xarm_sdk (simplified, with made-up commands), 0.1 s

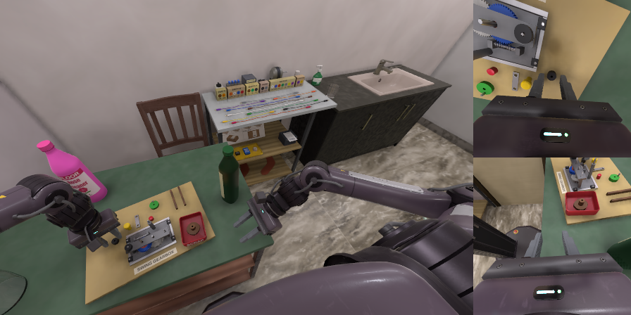R 320 -131 91, 1 76 -64, 100 -1 0, 40. L 485 262 41, 0 0 -100, -27 96 0, 32. Base. Camera 128 -32 666, 62 -27 -73, -40 -92 0
right.set_servo_cartesian([320.5, -130.9, 91.4, 179.8, -49.9, 89.7])
right.set_gripper_position(309)
left.set_servo_cartesian([485.2, 262.3, 40.6, -179.9, 0.2, -164.1])
left.set_gripper_position(244)
base.move(0.0, 0.0, 0.0)

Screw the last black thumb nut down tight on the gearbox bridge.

right.set_servo_cartesian([320.4, -130.8, 91.5, 179.8, -49.9, 89.7])
left.set_servo_cartesian([484.4, 260.6, 31.9, -179.9, 0.2, -164.2])
